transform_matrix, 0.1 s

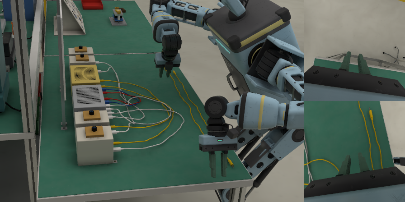R 352 -232 63, 1 -42 -91, -100 -1 0, 24. L 353 545 61, 1 42 -91, 100 -2 0, 23. Base. Camera 815 1594 868, -20 -87 -45, -98 20 5
right matrix: 0.011 -1.000 0.005 0.352 -0.906 -0.012 -0.424 -0.232 0.424 0.000 -0.906 0.063; gripper: 0.024
left matrix: 0.019 1.000 0.011 0.353 0.906 -0.022 0.423 0.545 0.423 0.002 -0.906 0.061; gripper: 0.023
base: 0.000 0.000 0.000

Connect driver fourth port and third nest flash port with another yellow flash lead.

right matrix: -0.007 -1.000 -0.004 0.347 -0.905 0.008 -0.424 -0.236 0.424 0.001 -0.905 0.061
left matrix: -0.006 1.000 -0.006 0.349 0.904 0.008 0.427 0.548 0.427 -0.003 -0.904 0.058
